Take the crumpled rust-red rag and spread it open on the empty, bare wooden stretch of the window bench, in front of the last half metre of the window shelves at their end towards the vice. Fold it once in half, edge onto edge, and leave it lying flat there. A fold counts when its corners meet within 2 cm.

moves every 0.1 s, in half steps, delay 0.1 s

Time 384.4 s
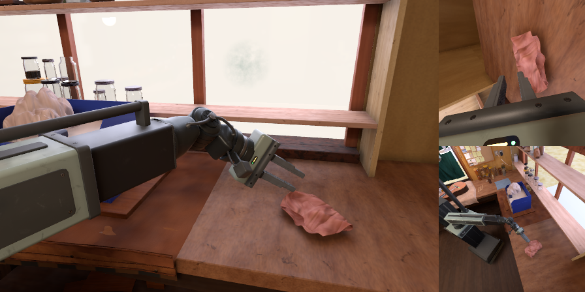C520 R543581403581555523447584485026e474545368

R500548500e500544500
R500544500e499544498
R500532500e496538498
Re496520498
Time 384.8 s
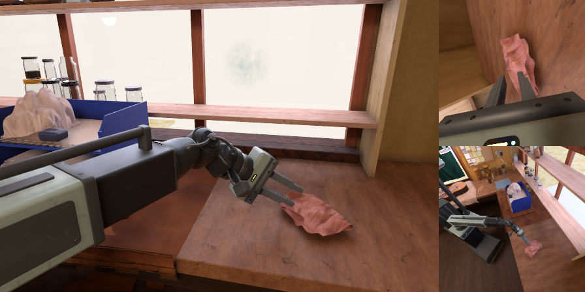C520 R543590403581554523448584486026e473555368

hold
hold
R500500500
hold
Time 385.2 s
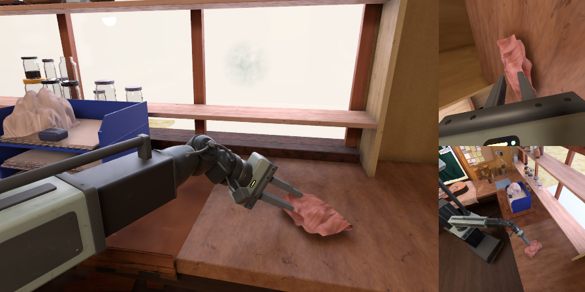C520 R543591403581553523449585486026e473555368

R502498499
R516480499502500489500
R533462500504500481500
R528470498503500486500
hold
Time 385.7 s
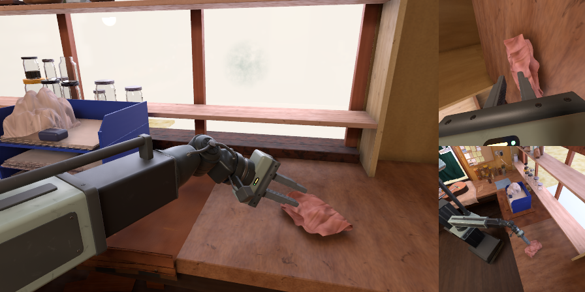C520 R548586403585546524456589487026e475555367

hold
hold
hold
R500508500e499510498
R500524500e499526498
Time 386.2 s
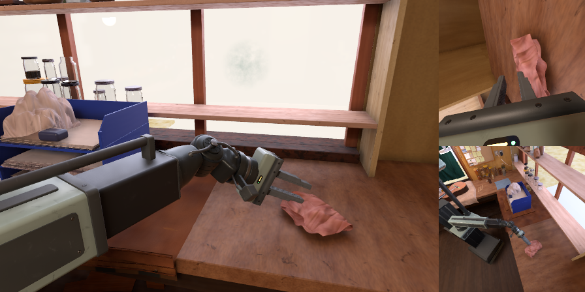C520 R548585402586545524457589487026e475556367

R500540500e502538499
R500550500e502544499
R500552500e503544501
R500546500e500544500
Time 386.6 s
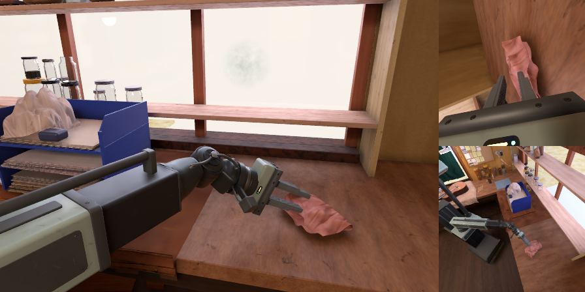C520 R548594402586546524456589487026e475565367

R500536500501500497500e496542498
R500518500e497524499
hold
hold
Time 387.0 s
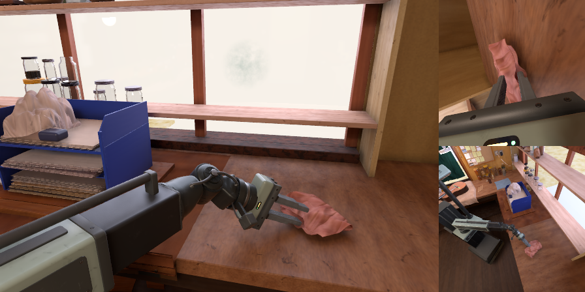C520 R548601402586545524457589487026e475571367

hold
R500500500
hold
R501502502
R504502502
R509502503501500502500
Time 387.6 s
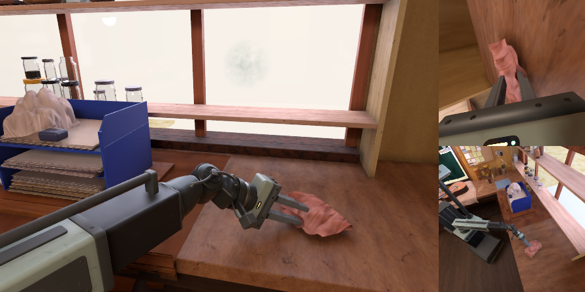C520 R548601403586545524457589487026e475570368

R514502503
R515502505
R515500505
R512500504
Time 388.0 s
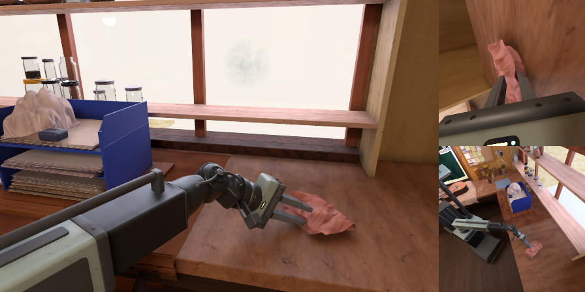C520 R551601403586546524456589488026e478570368

R508500502
hold
hold
hold
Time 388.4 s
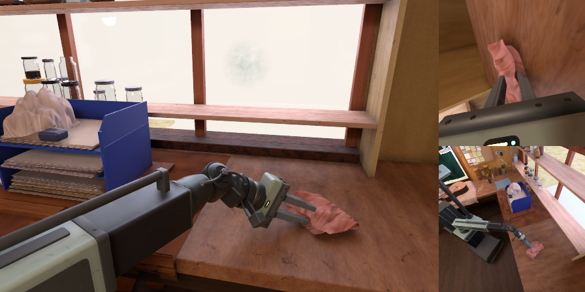C520 R553601404586546524456589488026e479570369

R500492500e500494500
R500478500e500478500
R500460500e500464500
R500450500e499456498
R500446500e499456498
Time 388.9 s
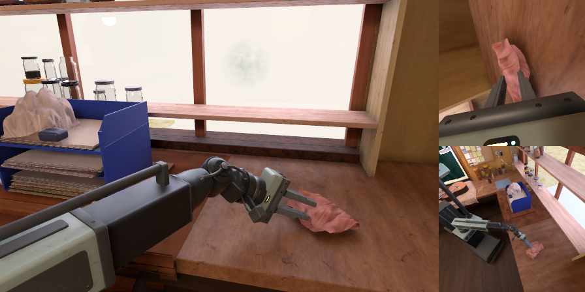C520 R553595404586545524456589488026e479563369

R500448500e499456498
R500458500e503456501
R500476500e503470501
hold
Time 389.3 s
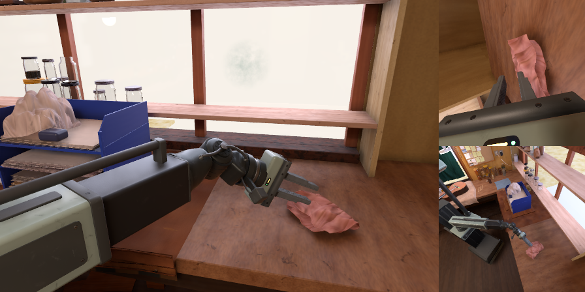C520 R553585404586545524456589488026e479555369

hold
hold
hold
R496506491499500503500
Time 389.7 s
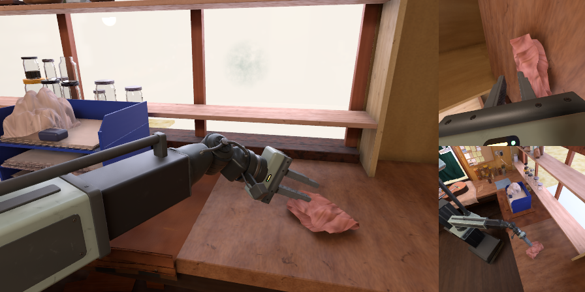C520 R553585404586546524456589488026e479555369

R493514478497500507504
R492526467496500512500
R495538463495500518500
R501546473494500523500
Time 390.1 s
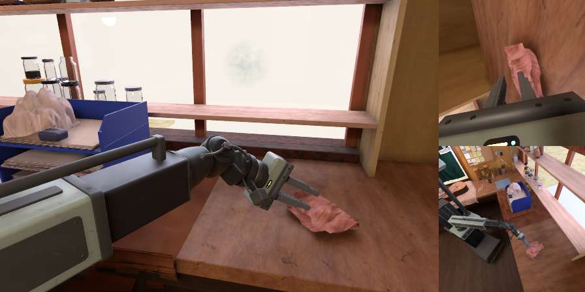C520 R552591397581553523449585485030e480555364

R506548487492500524500
R511540498494500520500
R512528504495500515500
R508516504497500509500
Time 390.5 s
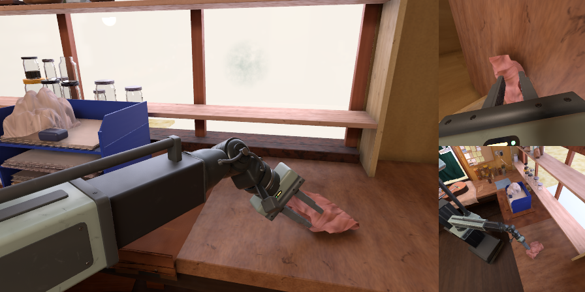C520 R554599396572566521437575482030e488555365

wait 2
R500498500
hold
R503502501
R507504500499500503500
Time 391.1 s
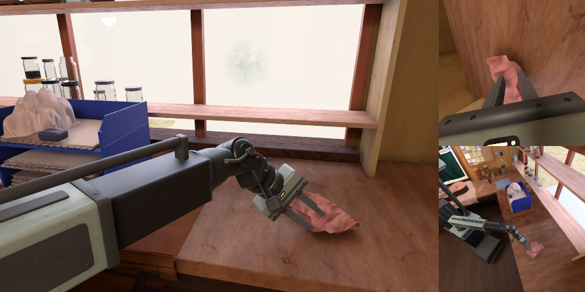C520 R554600396571567520436574482030e489555365

R511508502499500506500
R514510503499500506500
R512508504499500506500
R508506502
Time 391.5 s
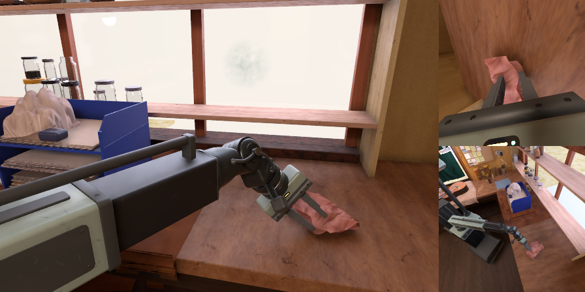C520 R557601397569570520433572481030e493555367

R503502501499500503500
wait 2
R501500502500500500493
R498500501500500500484
R497500502498500501500
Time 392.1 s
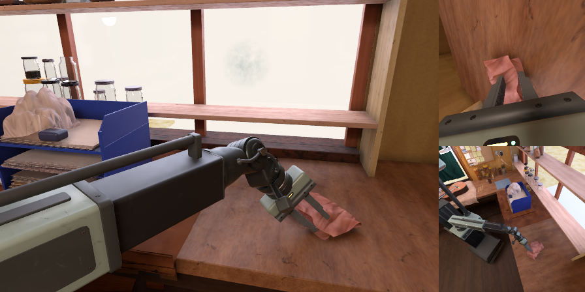C520 R557602397568571520432571481030e494555367

R496502501498500501471
R496504498499500503500
R496504498499500503500
R497504499499500503500
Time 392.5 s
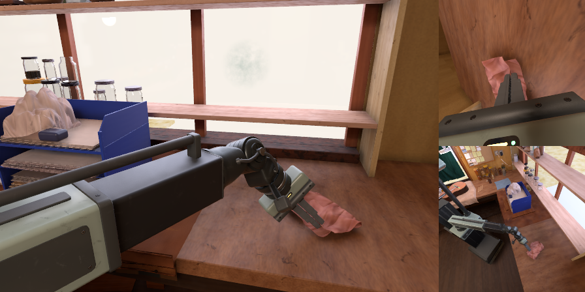C520 R556603397567572519431570481002e494555367

R496504501499500503500
hold
R497502499
hold
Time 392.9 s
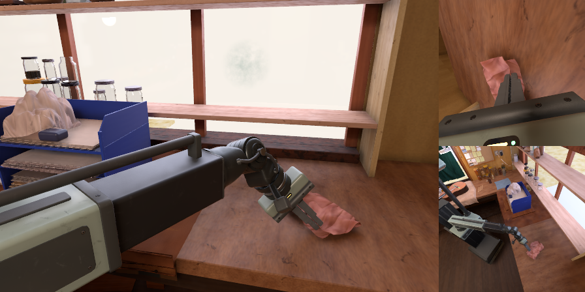C520 R556604397566573519430569480002e494555367

hold
R500500500500500500500
hold
R502494499501500497500
R503488501503500493500
R504478502504500488500
R504466502505500482500
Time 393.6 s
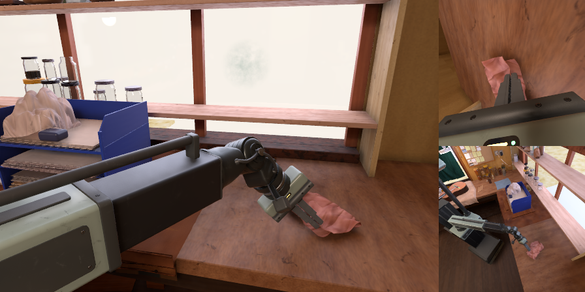C520 R556601397569569520433572481002e492555367

R497464502504504481500
R486468504503512483500
R481484510502516492500
R480504513499516503500
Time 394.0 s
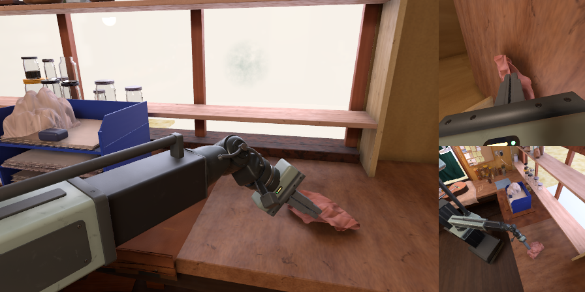C520 R554595398578561516441579488002e485555369

R486516512499512510500
R490518507498508511500
R496514501498504508500
hold
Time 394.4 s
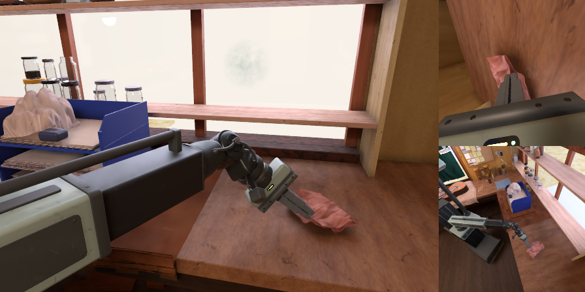C520 R551599400575566510435575491002e485555375

R500502500
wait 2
R500504500499500503500
R501510502499500506500
R503510501499500506500
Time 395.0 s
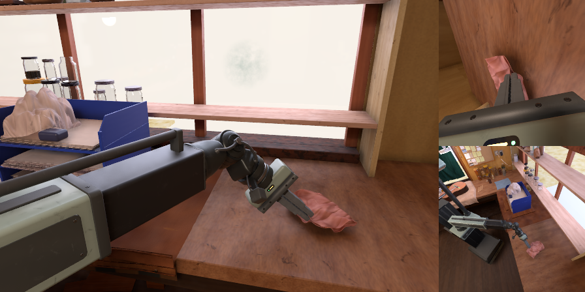C520 R551600400573567510434574491002e486555375

hold
hold
R500500500500500500514
hold
hold
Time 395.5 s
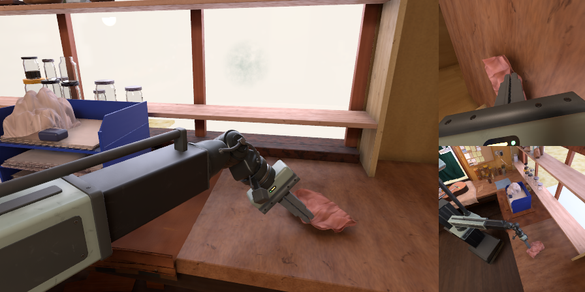C520 R552601400572569510432573490002e487555375

hold
hold
R494494499501502497500
R486488497501502494504
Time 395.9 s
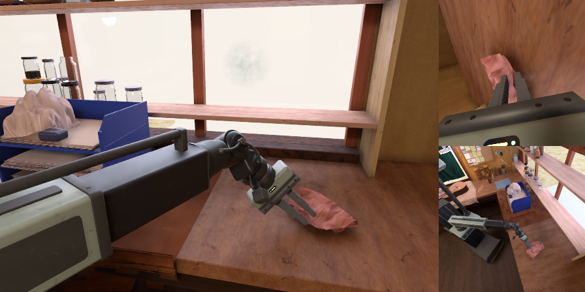C520 R552601400572568510432573490016e486555375

R476482497503500491500
R467474498506498487504
R463466503505494482500
R464464507502492482500
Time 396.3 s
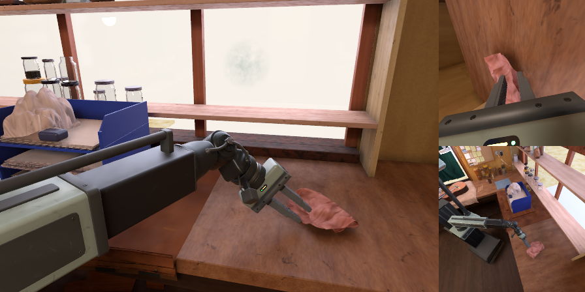C520 R546596400578562512439579492024e476555372

R471468507502492484500
R478474507501494487500
R489482505502496492500
R495492503501498497503
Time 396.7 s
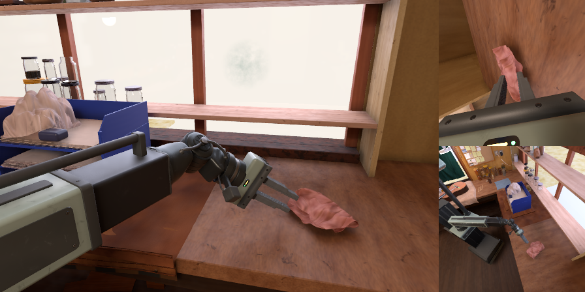C520 R540590401583553517448585490024e469555370

hold
hold
hold
hold
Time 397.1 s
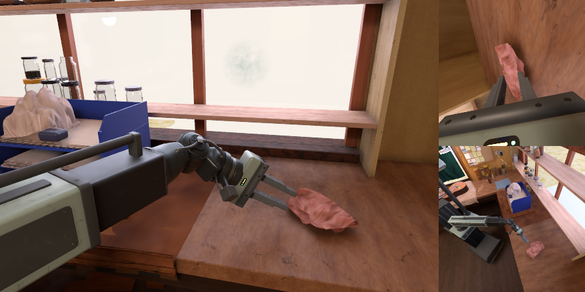C520 R540590401584552517449586490027e469555370

R500498500
R500490500e500490500
R500476500e500476500
R500460500e499464498
R500450500e497458499
R500440500e496456498
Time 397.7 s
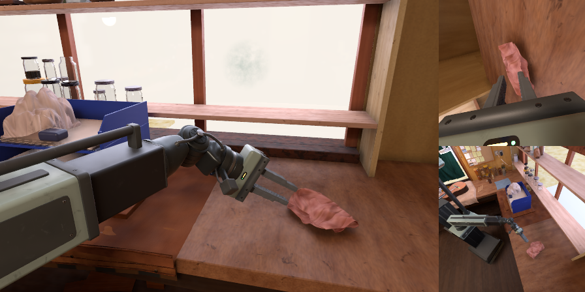C520 R540583402584552517449586490027e469547370

R500444500e496456498
R500450500e499456498
R500450500e499456498
R500450500e499456498
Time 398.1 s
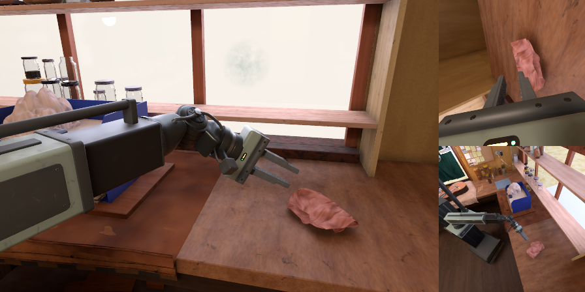C520 R540573402584551518450586490027e468537370

R500452500e499456498
R500456500e502456499
R500466500e503460501
R500482500
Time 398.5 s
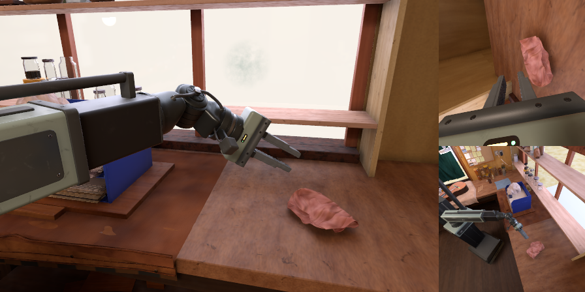C520 R540563402584551518450586490027e469528370

hold
hold
hold
hold
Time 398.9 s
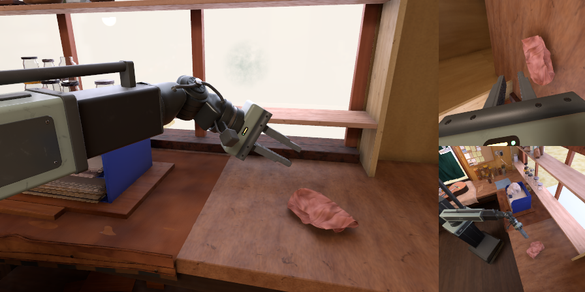C520 R540562402584552517449585490027e469527370

R500500500500500500540
R500500500500500500540
R500500500500500500540
R500498500500500500540
R500498500500500500540
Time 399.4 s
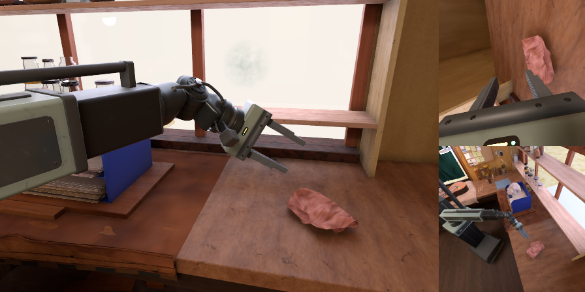C520 R540562402584552517449585490067e469527370

R500500500500500500540
R500500500500500500529
hold
hold
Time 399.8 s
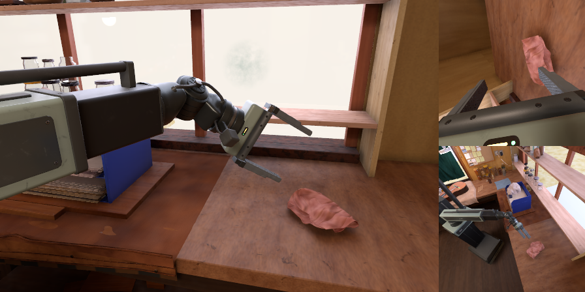C520 R540562402584552517449586490110e469527370

hold
hold
hold
hold
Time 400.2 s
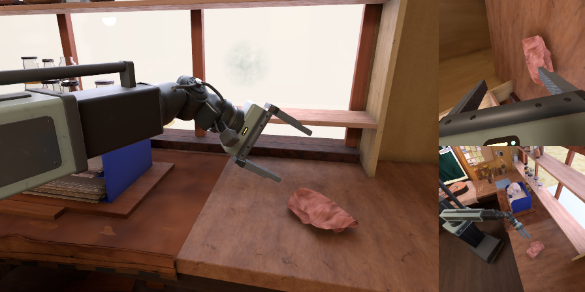C520 R540562402584552517449586490110e469527370

hold
hold
hold
hold
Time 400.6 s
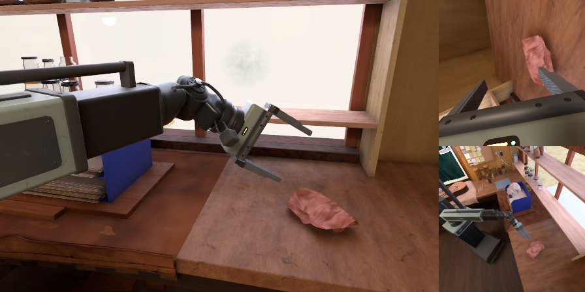C520 R540562402584552517449586490110e469527370

done
